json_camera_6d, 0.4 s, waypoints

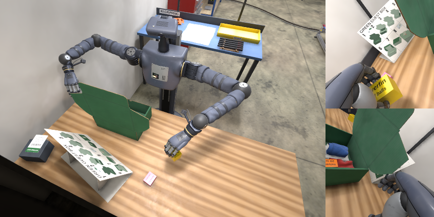R -562 -109 1083, 6 78 63, 37 57 -74, 64, tips 15 8 124, 21 86 125, 4 86 125, -13 87 122, -28 89 109. L 51 215 865, -17 70 69, 85 -25 46, 41, tips 15 -18 124, 21 -75 126, 4 -74 125, -13 -74 121, -28 -75 109. Base. Camera 962, 2 -65 -76
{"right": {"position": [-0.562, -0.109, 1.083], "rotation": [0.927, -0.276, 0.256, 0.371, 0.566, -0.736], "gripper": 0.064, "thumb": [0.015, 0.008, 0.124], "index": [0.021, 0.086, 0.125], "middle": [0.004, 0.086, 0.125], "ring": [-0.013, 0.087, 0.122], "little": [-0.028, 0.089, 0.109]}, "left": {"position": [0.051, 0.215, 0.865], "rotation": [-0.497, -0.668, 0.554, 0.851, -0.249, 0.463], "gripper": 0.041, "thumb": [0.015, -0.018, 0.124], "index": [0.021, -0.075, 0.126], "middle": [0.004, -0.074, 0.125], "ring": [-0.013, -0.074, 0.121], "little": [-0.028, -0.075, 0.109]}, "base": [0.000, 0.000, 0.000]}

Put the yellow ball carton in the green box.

{"right": {"position": [-0.562, -0.108, 1.083], "rotation": [0.927, -0.275, 0.256, 0.371, 0.566, -0.736], "gripper": 0.064, "thumb": [0.015, 0.008, 0.124], "index": [0.021, 0.087, 0.125], "middle": [0.004, 0.087, 0.125], "ring": [-0.013, 0.087, 0.122], "little": [-0.028, 0.089, 0.109]}, "left": {"position": [0.055, 0.144, 0.910], "rotation": [-0.242, -0.746, 0.620, 0.953, -0.063, 0.297], "gripper": 0.027, "thumb": [0.015, -0.036, 0.121], "index": [0.021, -0.066, 0.124], "middle": [0.004, -0.069, 0.124], "ring": [-0.013, -0.072, 0.121], "little": [-0.027, -0.073, 0.109]}, "base": [0.000, 0.000, 0.000]}
